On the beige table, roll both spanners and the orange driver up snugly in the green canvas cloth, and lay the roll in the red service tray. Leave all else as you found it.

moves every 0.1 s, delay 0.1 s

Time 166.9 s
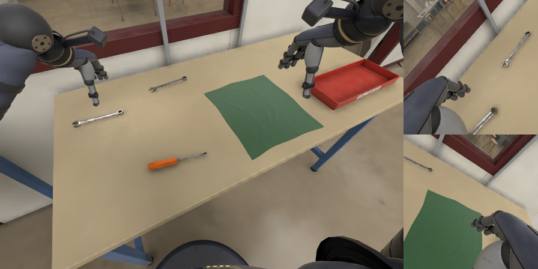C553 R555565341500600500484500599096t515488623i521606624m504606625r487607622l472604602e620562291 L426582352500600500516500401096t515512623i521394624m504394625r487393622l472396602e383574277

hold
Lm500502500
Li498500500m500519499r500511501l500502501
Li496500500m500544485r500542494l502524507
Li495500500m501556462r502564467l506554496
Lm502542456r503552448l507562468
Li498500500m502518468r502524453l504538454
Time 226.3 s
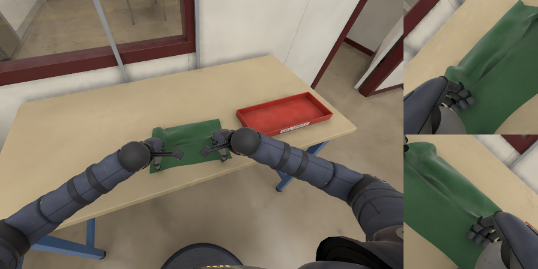C553 R515643338500600499470501595048t515515624i521578625m504578625r487579621l472581609e597608286 L461644330500600500505500400047t515484624i521422625m504422625r487421621l472419609e396611261

Lm500500501
Li500499501
R500502500 L500505499t500501501
R500504501 Li500498501
R500506501
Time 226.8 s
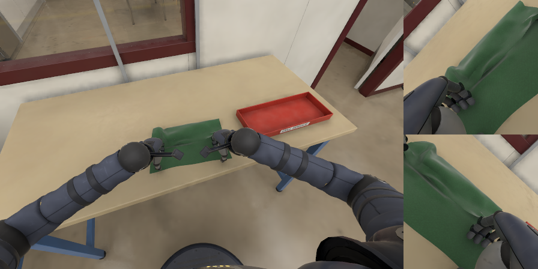C553 R516644338500600500470501595048t515515624i521578625m504578625r487579621l472581609e598608286 L461644330500600500505500400047t515484624i521423626m504422625r487421621l472419609e396611260

R500506501 Lt500501500
R500507500
hold
Rm500501501 Li501497499
Rt500502500i500499500m500499501r500498500l500499500 L500506500t501499500i501502500m500502500r500501500l500502500
Rt500505500i500496500m500496500r500495500l500496500 Lt500495500i500505500m500505500r500505500l500505500
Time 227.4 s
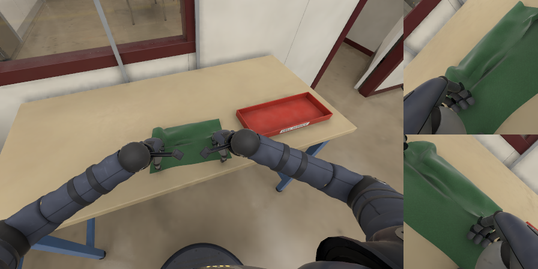C553 R515645338500600500470500595047t515515624i521578625m504577625r487578621l472581609e598609285 L461644330500600500505500400048t515484624i521421625m504422625r487421621l472420609e396611261

Li500505500l500505500
R501506500i500495500m500496500r500495500l500496500 Li500505500m500505500r500505500l500505500
R501506500i500495500m500496500r500495500l500495500 Lt500495500i500506500m500505500r500505500l500505500
Rt500505500m500496500r500495500 Lm500505500r500505500l500505500
Rt500501500i500495500m500496500r500495500l500495500 Lt501495500i500505500m500505500r500505500l500505500
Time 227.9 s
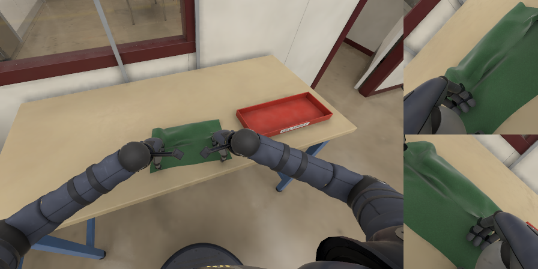C553 R515644338500600500470500595042t515516624i521574625m504572625r487571621l472574609e598609285 L461644330500600500505500400037t514480625i521428626m504429625r487428621l472427609e396611261

Ri500495500m500496500r500495500l500495500 Lt501494500i500506500m500505500r500505500l500505500
Ri500495500m500496500r500495500l500495500 Lt501494500i500506500m500505500r500504500l500505500
Ri500495500m500496500r500495500l500495500 Lt501494500i500506500m500505500r500504500l500505500
R501507499i500494500m500496501r500495500l500495500 Lt500493500i500506500m500505500r500505500l500505500
Ri500494500m500496501r500495500l500495500 Lt500493499i500506500m500505500l500505500
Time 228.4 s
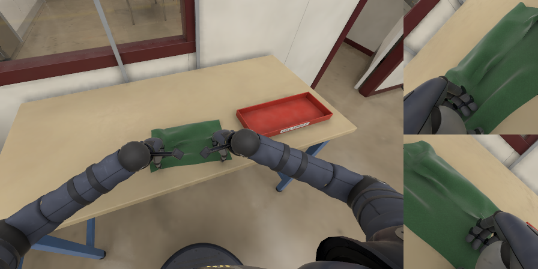C553 R515644338499600501470499595037t515516624i521571626m504566625r487564621l472567609e598609285 L461644330501600500505500400025t515476625i521436626m504437625r487435621l472435609e396611261

R501507499i500493499m500495500r500495500l500494500 L499505500t500492499i500506500m500505500r500505500l500505500
Ri500492499m500494500r500495500l500494500 Lt501493500i500506500m500505500r500505500l500505500
Rm500495500r500495500l500494500 Lt500495500i500506500m500505500r500505500l501505500
Ri500495500m500495500r500495500l500494500 Lt500495500i500506500m500505500r500505500l501505500
R501506499t500499500i500496500m500495500r500495500l501494500 L500506499t500494500i500506500m500505500r500505500l500505500
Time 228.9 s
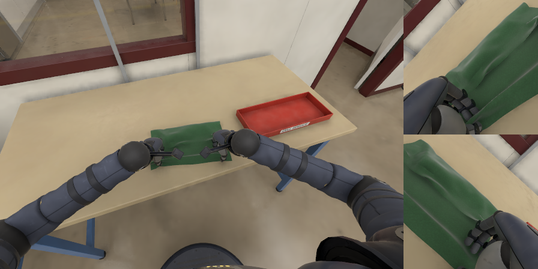C553 R515644338500600500470499595029t515517624i521564625m504558625r487556622l472558609e598609285 L461644330501600500505500400008t515467625i521444626m504444625r487443621l472443609e396611261

Ri500495500m500495500r500495500l501494500 Lt500494500i500506500m500505500r500505500l500505500
Ri500495500m500495500r500495500l500494500 Lt500494500i500507499m500505500r500505500l500505500
R501507499i500495500m500495500r500495500 Lt500493499m500506499r500505500l500505500
Ri500494500m500495500 L499505499i499504499m500501499r500505500
Ri500494500m500495500 Lt501489496i499507497m500503498
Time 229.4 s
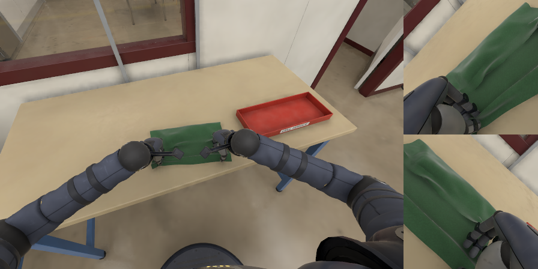C553 R515644339499600501470499595024t515516624i521559626m504551625r487548622l472550610e598609285 L461644330501600500504500400000t514463625i522449626m504450626r487450622l472450609e396611261

Ri500493499 Lt502483494i498510496m500504498
Ri500493499 Lt502479492i498512495m500506497
R502507498i500493499 L499505500
hold
Ri500495499
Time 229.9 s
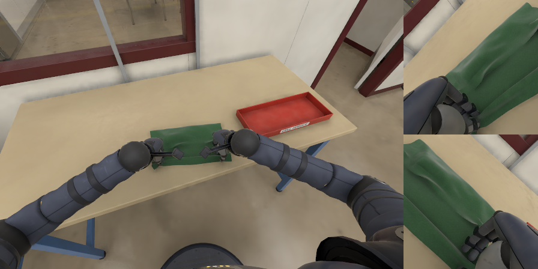C553 R515644338499600501470499595017t515516624i521551626m504546625r487547622l472549609e598609285 L461644330501600500504500400000t514461625i520449626m503450625r487453622l472452609e396611261

Rt501513499i499497499m500499500
Rt501519498i499495498m500498499 L499506500
Rt502526495i499491496m500496498
Rt502523495i500494497
Rt501516496i500496498
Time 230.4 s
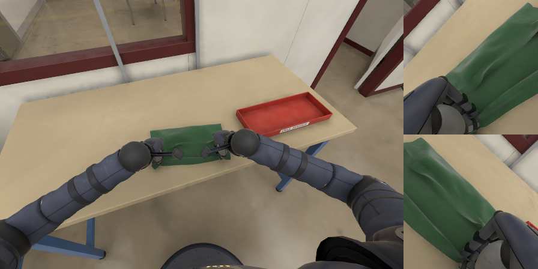C553 R515645338500600500469500595000t515529623i520542623m504544624r487547622l472549609e598609286 L461644330501600500504500400000t514461625i520449626m503450625r487453622l472452609e396611261

Rt501516496m501498499
Ri499496498
Rt501516496
hold
R500502503t501516496 L498502502
R500495506 L497495504
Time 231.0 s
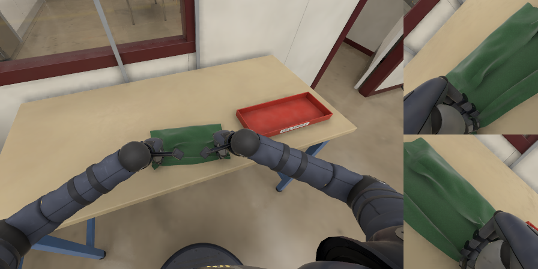C553 R515645338500600499470501595000t516532623i521545624m504544624r487547622l472549609e598609285 L461644330501600500504500400000t514461625i520449626m503450625r487453622l472452609e396611261

R499488511500501500500 L496489509500499501500
R497484515500502500500 L495486514500498501500
R497486518500503500500 L493487517
R497488520500504500500 L492489519500497500500
R498492517 L493492515500497500500
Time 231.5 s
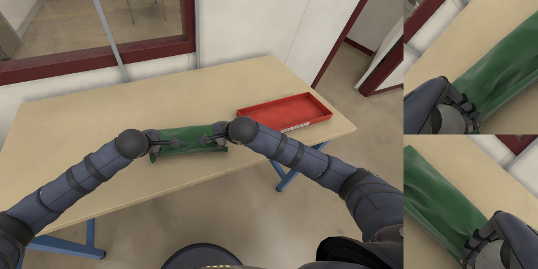C553 R514639344500600499473501596000t516534623i521546624m505544624r487547622l472549609e594607289 L459639336500600499507499400000t514461625i520449626m503450625r487453622l472452609e397608264

L496496507
R501499502
hold
hold
hold
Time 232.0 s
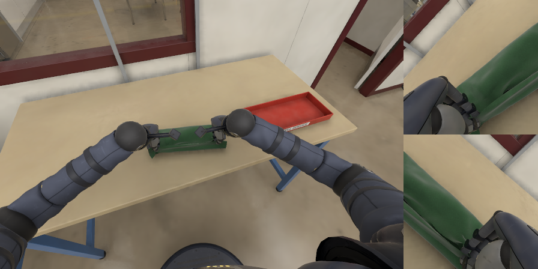C553 R513637348500600499474501597000t516534623i521546624m505544624r487547622l472549609e592607292 L458637339500600499509499400000t514461625i520449626m503450625r487453622l472452609e397607267

hold
R501491504506500501500 L498493502506500502500
R500483510510500502500 L497485507510500502500
R498484523 L495485520
R495490537501500499500 L492490535500500500500
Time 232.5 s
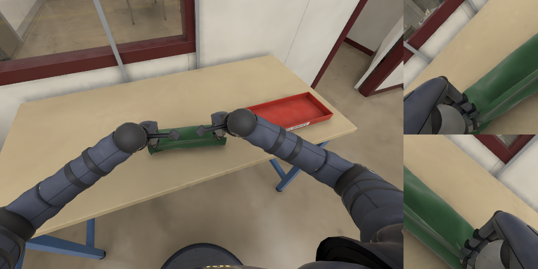C553 R513632351498600507474492596000t516534623i521546624m505544624r487547622l472549609e592607292 L457633342498600507509507401000t514461625i520449626m503450625r487453622l472452609e397607267

R493496546497500499500 L491497543497500500500e509487523
R494502547496500499500 L491502544496500500500e511487523
R495508544497500499500 L491508542497500500500e513490521
R495514541498500499500 L491513539498500500500
R495521539 L491520536
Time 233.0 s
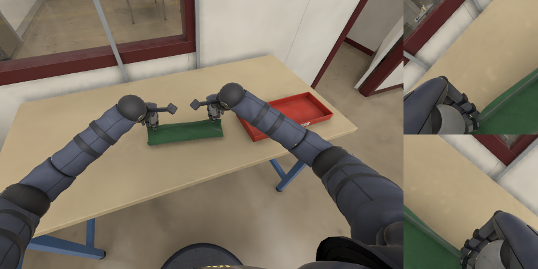C553 R509633373500600502474498597000t516534623i521546624m505544624r487547622l472549609e582602302 L454633363499600502508502400000t514461625i520449626m503450625r487453622l472452609e402601277

R496525536500501500500 L492525533500499500500
R497524529 L493524527
R499518521501500500500 L494518519
R501510511e495497503 L496510510
R502504504
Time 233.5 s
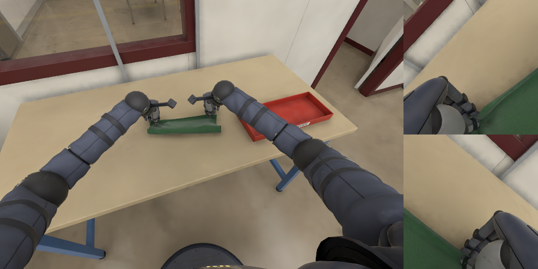C553 R506644388499600501474499597000t516534623i521546624m504544624r487547622l472549609e570601307 L451643377500600501509501400000t514461625i520449626m503450625r487453622l472452609e410601283

L497503500500500501500i500513495
hold
hold
L498503499
hold
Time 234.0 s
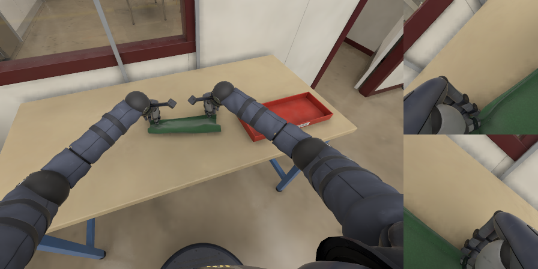C553 R506644389499600501474499597000t516534623i521546624m504544624r487547622l472549609e570601308 L451644378499600501509501400000t516461625i523449626m503451625r487453622l472452609e411600284

hold
hold
hold
hold
R500500500500500500500 L500500500500500500500
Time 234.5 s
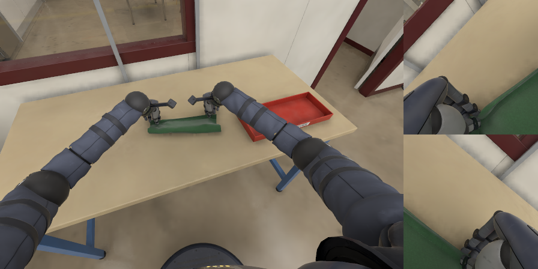C553 R506644389499600501474498597000t516534623i521546624m504544624r487547622l472549609e570601308 L451644378499600501509501400000t516461625i523449626m503451625r487453622l472452609e411601284

hold
hold
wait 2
R500500500 L500500500
hold
hold
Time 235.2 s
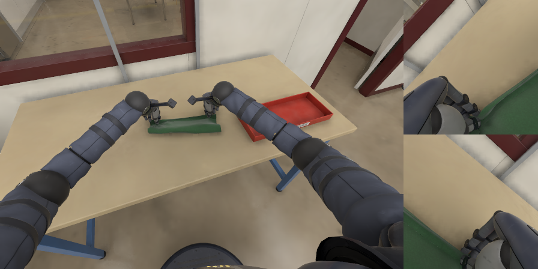C553 R506644389499600501474498597000t516534623i521546624m505544624r487547622l472549609e570601307 L451643378499600501509501400000t516461625i523450626m503451625r487453622l472452609e411600284

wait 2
R501500500t500505498i500501500m499507501r499508502l498507502 L499501500t501490496i498503498m501497500r499492502l498493502
R503500501t500487502i501523504m499527504r498526503l496523503 L498503499t500513501i499482503m500479503r498474503l496476503
Rt499471501i501544502m499546503r498540501l500536500 L498503499t499533500i499464501m500461501r498461501l499463500
Rt500468502i500536501m500535501r499535498l502530498 Lt499539500i500466500m500467500r500469499l501467498
Rt500478500i499520498m501520498r502520497l502519497 Lt500537497i499479498m501479498r502483498
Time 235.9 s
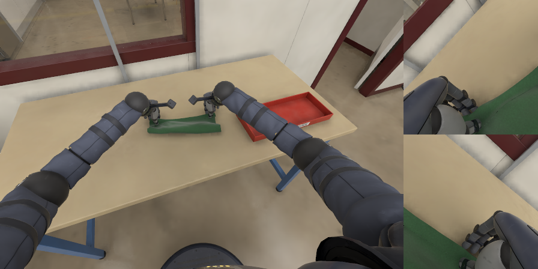C553 R507644389499600501475498597029t515524625i522567628m503568628r485570625l468571613e570601307 L451644377499600501509501400022t515469625i522434628m503432627r485430625l468430612e411601284

Ri499509498m501510497r502509498l502511497 Lt500526496i499488498m501490499r502490498l503489497
Rm500506499 Lt500517496m500495499
Rm500503499r501502500 Lt501508497i499496499
Lt500494501
Rl500502499 Lt500489503
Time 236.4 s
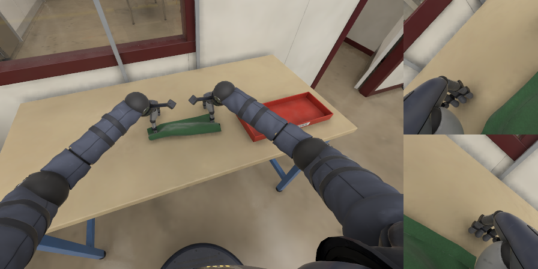C553 R507644389499600501474498597075t515502625i521591626m504592625r487592622l472592608e570601307 L451644377499600501509501400087t515511621i521408626m504409625r487408622l473408608e411601283

L500499500t500489503
R500498500 L500498500
R500491499 L500494500t500496501
R500482499 L500489500
R502477494500503500500 L500483499
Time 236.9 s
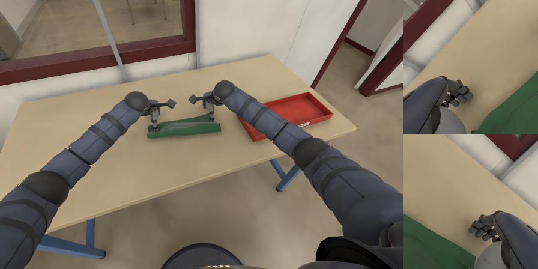C553 R507643389499600501474499597075t515502625i521591626m504592625r488592622l473591608e571601307 L451643377499600501509501400076t515499624i521408625m504408625r487408622l473408608e411600283

R506476486500506500500 L500479498
R510483477501509500500 L500479492500501500500
R512491470501511500500 L500484485501503501500
R512496470500512500500 L500490483501503501500
R510497475500510500500 L499495485501503500500
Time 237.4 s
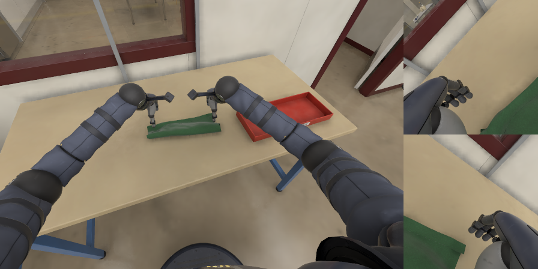C553 R510633380499600503486497599075t515502625i521591626m504592625r488592622l473591609e577602305 L451634374499600502507502400074t515498625i521408625m504408625r487408622l473408608e407599283

R506499485500506499500 L499498491
R502501494 L500500496
hold
hold
R497508497500498500500 L498507493500498500500
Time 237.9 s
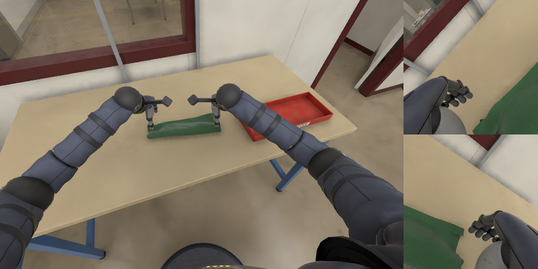C553 R513632373500600503496497600075t515502625i521591626m504592625r488592622l473591609e579604302 L451632370499600503504503400074t515498625i521408625m504408625r487408622l473408608e404600280

R494517494500496500500 L495514486500496500500
R494523494500496500500e503506494 L495521484500496500500
R496524496500497500500 L496524488500497500500
R499521499 L498523494
R500516500 L499518498
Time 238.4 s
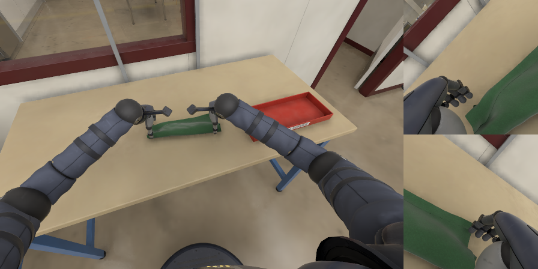C553 R511641371500600503491497600075t515502625i521591626m504592625r488592622l473591609e580606300 L449640364499600503509503400074t515498625i521408625m504408625r487408622l473408608e402604275

R500508500 L500510499
R500503499
L500504500t500501500
hold
Rt500503500i500497500m500496501r500496500l500496501 Lt500498499i500504500m500504500r500504500l500504501
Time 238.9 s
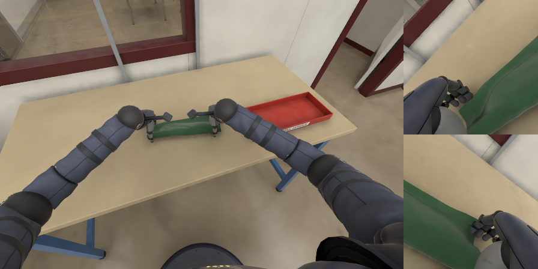C553 R511644371500600503491497600074t515502625i521591626m504592625r488592622l473591609e580607299 L449644364499600503510503401074t515497625i521408625m504408625r487408622l473408608e403605274

Ri500496500m500495501l500495501 Lt500497500i500505500m500505500r500505500l500505501
Rt500504500i500496500m500495500r500496500l500496500 Lt500496500i500505500m500505500l500505501
Rt500504500i500496500m500495500r500495500l499501499 Lt500494500i500505500m500505500r500505500l499501499
Rt500505500i500496500m500495500l499503498 Li500505500m500505500r500505500l499498499
Ri500496500m500495500r500495500l499503498 Li500505500m500505500r500505500l499497498
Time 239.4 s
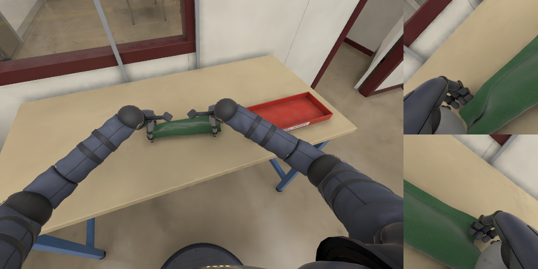C553 R511644371500600503491497600068t515503624i521587626m504586625r488588622l474583611e579607299 L449644364499600503510503401068t515497624i521414625m504414625r487413622l474417611e403605274

Rt500505500i500495500m500495500r500495500l499508498 Lt501493500i500505500m500505500r500505500l499497498
Rt500506500i500495500m500495500r500495500 Lt501493500i500505500m500505500r500505500l499497498
Ri500495500m500495500r500495500 Lt501492500i500505500m500505500r500505500l499492498
Rt500506500i500495500m500495500r500495500 Li500505500m500505500r500505500
Rt500507500i500495500m500494500r500495500 Lt500492501i500505500m500505500r500505500
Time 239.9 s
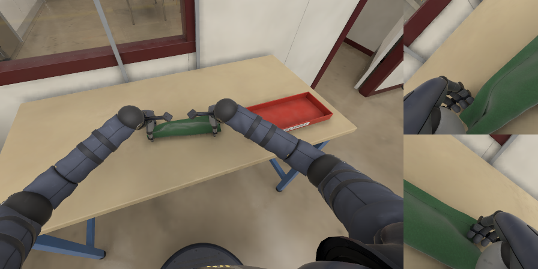C553 R511644371500600503491497600059t515505624i521580626m504578626r488580622l473590609e580607299 L449644364499600503510503401057t515494624i521422625m504422625r487421622l473417611e403605274

Ri500495500m500494500r500495500 Li500505500m500505500r500505500
Rt500507501i500494500m500494500r500495500 Li500505500m500505500r500505500
Rt500507501i500494500m500494500r500495500 Li500505500m500505500r500505500
Rt500507500i500494500m500494500r500495500 Li500505500m500505500r500505500
Rt501505500i500494500m500494500r500495500 Li500505500m500505500r500506500
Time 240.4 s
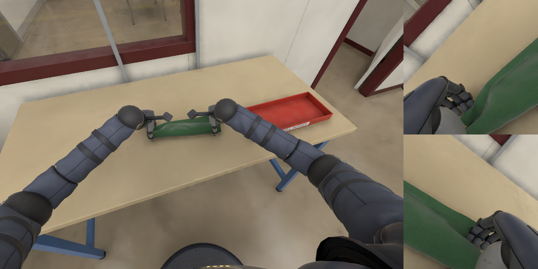C553 R511644371500600503491497600047t514508625i521571626m504569626r488572622l472590609e579607300 L449644364499600503510503401047t515492625i521429625m504430625r487429622l472410609e403605275

Rt501505500i500494500m500494500r500495500 Li500505500m500505500r500506500
Rt501506500i500494500m500494500r500494500 Lt500499500i500505500m500505500r500506500
Ri500494500m500494500r500494500 Li500506500m500505500r500506500
Rt500507500i500494500m500494500r500494500 Li500506500m500505500r500506500
Rt500507500i500494500m500494500r500494500 Li500506500m500505500r500506500
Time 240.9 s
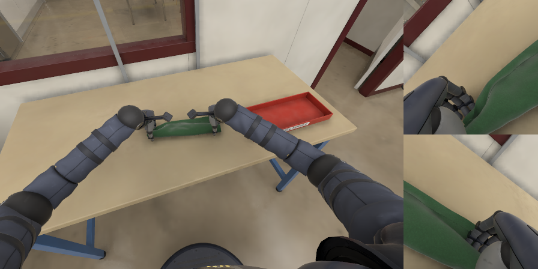C553 R511644371500600503491497600035t515510625i521562626m504560626r488564622l472590609e579607299 L449644364499600503510503401040t515492625i521436626m504437625r487438622l472410609e403605274

Rt500508500i500494500m500494500r500494500 Li500506500m500505500r500506500
Rt500508500i500494500m500494500r500494500 Li500506500m500505500r500506500
Rt501508500i500493500m500494500r500494500 Li500507500m500505500r500506500
Rt501509500i500493499m500494499r500494500 Li500507499m500505500r500506500
Rt501509499i500493498r500494499 Li500507499m500505500r500506499
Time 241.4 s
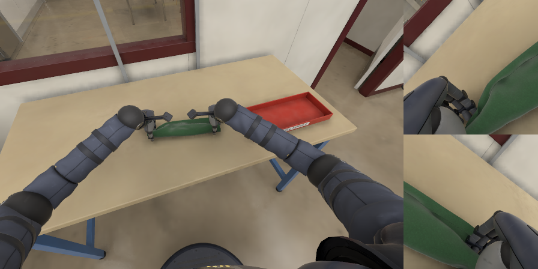C553 R511644371500600503491497600022t514515625i521554626m504551626r488555622l472590609e580607299 L449644364499600503510503401032t515492625i521445626m504445625r487447622l472410609e403605274

Rt500510499r500494499 Li500506498m500505500
Rt500509499 Lm500505500
Rt500507500 Lt501490499m500501499r500501500
Rt500507500 Lt501483499i500504499m500502499
Rt500507500 Lt501476497i499507497m500503498
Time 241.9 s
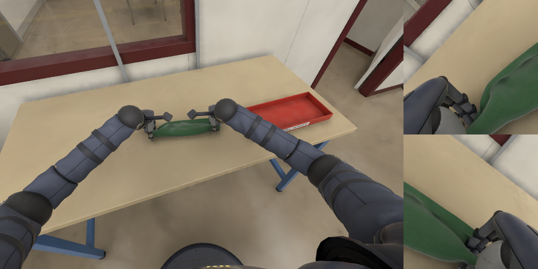C553 R511644371500600503491497600008t515524624i521547624m504547625r488547621l472590609e580607299 L449644364499600503510503401024t515492624i521453624m504452625r488453621l472410609e403605274

Rt500508500 Lt501478497i499509496m501505498
Rt500508500i500501501 Lt501484497m501505498
Rt501509499i500502501 Lt501489498
Rt501509499 Lm500502500
Rt500509499 Lt501489498
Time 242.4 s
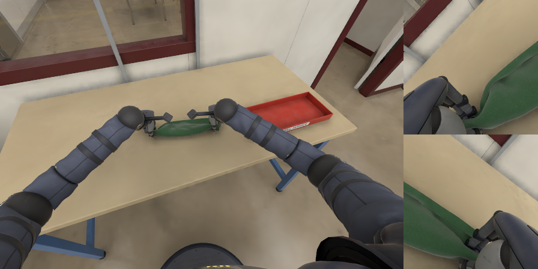C553 R511644371500600503491497600003t515529625i521549625m504547625r488547621l472590609e580607299 L449644364499600503510503401001t515473623i520457623m505457623r488453621l472410609e403606274

hold
R500504501500500500500t500509499 Lt501488497
Rt500509499
R501504501t501510497i499495498m500498499
Rt502517495i499491497m500495498
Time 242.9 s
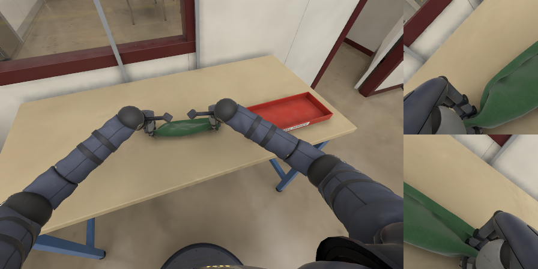C553 R511644371499600503491497600002t515533626i521550626m504549626r488547621l472590609e580607299 L449644364499600503510503401000t515472623i520456623m505457624r488453621l472410609e403606274

Rt502523492i499488495m501493497l500499500
Rt502522492
hold
Rl500499500
Rl500498501
hold
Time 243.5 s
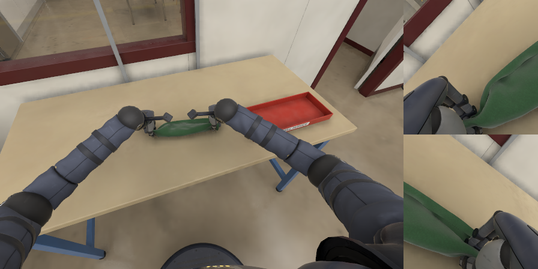C553 R511644371500600503491497600001t516533625i523549625m505549626r488547621l472589609e580607299 L449644364499600503510503401000t515472623i520456623m505457624r488453621l472410609e403606274

hold
R500498501l500501500 L500497501e498496502
R500491501l500502499 L500490501e497493504
R500485501 L500484501
R501481500 L500481500
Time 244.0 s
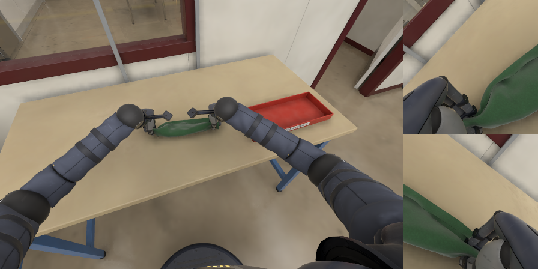C553 R511642371500600503491497600001t516533625i523549625m505549626r488547621l472588610e580607299 L449642364499600503510503401000t515471623i521456623m505457624r488453621l472410609e402604274

R500477499503500500500 L500477499502500500500
R500474499505500500500 L500474500504500500500
R500470499506500501500 L500471499506500501500
R501468499507500501500 L500468499507500501500
R501469499507500501500 L500469499507500501500
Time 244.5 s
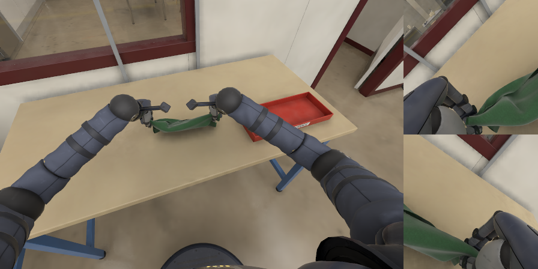C553 R511629371499599510491490599001t516533625i523549625m505549627r488546621l472587610e581604301 L449629364498600510510510401000t515470623i521455624m505458623r488453621l472410609e400601275

R500474499505500500500 L500474499506500500500
R500485499503500500500 L500485499
hold
hold
R500500500
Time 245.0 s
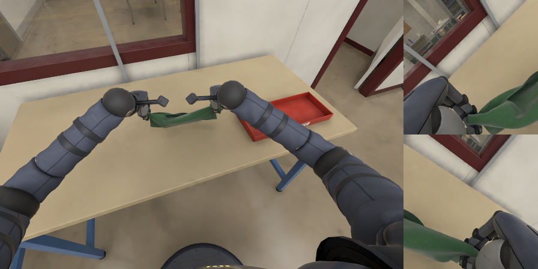C553 R511620371499599517491483598001t516533625i523549625m505549627r488546621l472587610e582603302 L449620364498599516510516402000t515470623i521455624m505458623r488453621l472410609e398600275

hold
hold
hold
L500499500
hold
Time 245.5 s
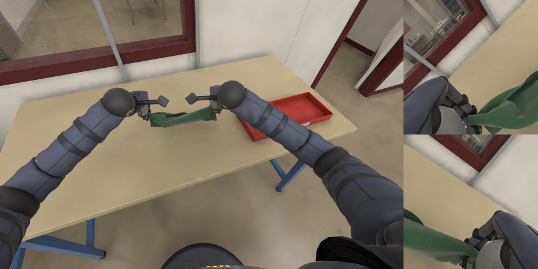C553 R511620371499599517491483598001t516533625i523549625m505549627r488546621l472587610e582603302 L449620364498599516510516402000t515470623i521455624m505458623r488453621l472410609e398600276

hold
hold
hold
hold
hold
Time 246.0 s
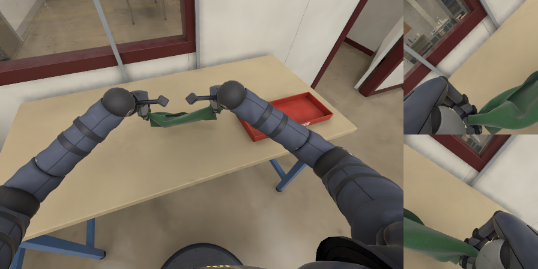C553 R511620371499599517491483598001t516533625i523549625m505549627r488546621l472587610e582603302 L449620364498599516510516402000t515470623i521455624m505458623r488453621l472410609e398600276

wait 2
B500500499
B502500491
B506500476
R502500501 B510500458
L503500502 B513499444
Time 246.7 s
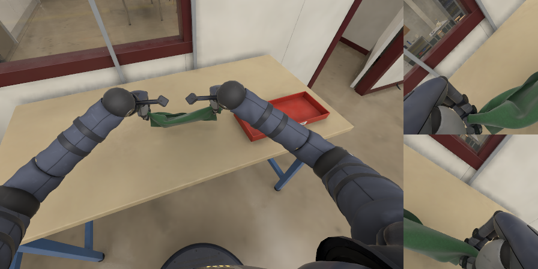C553 R511620371499599517491483598001t516533625i523549625m505549627r488546621l472587610e583603303 L449620364498599516510517402000t515470623i521455624m505458623r488453621l472410609e399600276

R503500501 L503500501500500501500 B515499435
B516499432
R501499499 L501499499 B516499434
B515499440
B512499451
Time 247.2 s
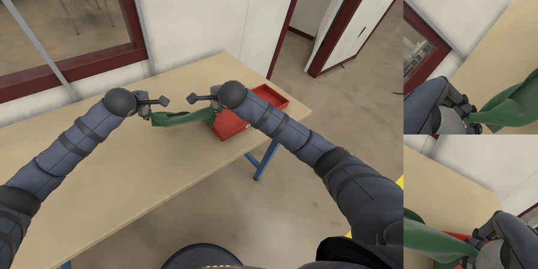C553 R512620371498599517491483598000t515533625i523549625m505549627r488546621l472587610e582602302 L449620364497599516510517402000t515470623i521455624m505458623r488453621l472410609e399600276

L499500499 B508500466
R499499498 L498499498 B504500484
R497498498e501497502 L496498497
L497499498
hold
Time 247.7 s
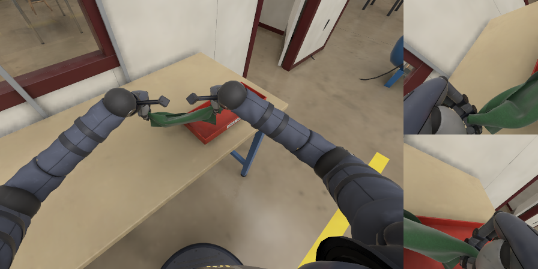C553 R511620371498599517491483598000t515534625i523549625m505549627r488547621l472587610e582602302 L449620364497599516510517402000t515470623i521455624m505458623r488453621l472410609e398600276

R501500500
hold
hold
hold
hold
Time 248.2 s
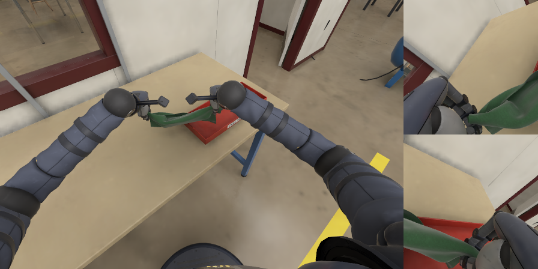C553 R511620371498599517491483598000t515534625i523549625m505549627r488547621l472588610e582602302 L449620364497599516510517402000t515470623i521455624m505458623r488453621l472410609e398600276

hold
hold
hold
hold
hold
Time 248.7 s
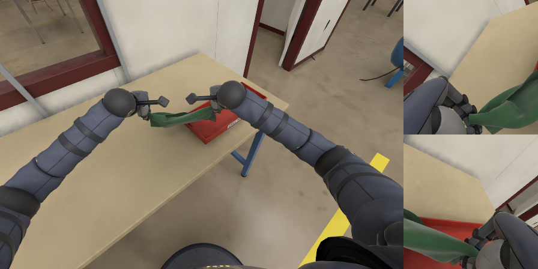C553 R511620371498599517491483598000t515534625i523549625m505549627r488547621l472588610e583602302 L449620364497599516510517402000t515470623i521455624m505458623r488453621l472410609e398600276

hold
hold
hold
hold
hold
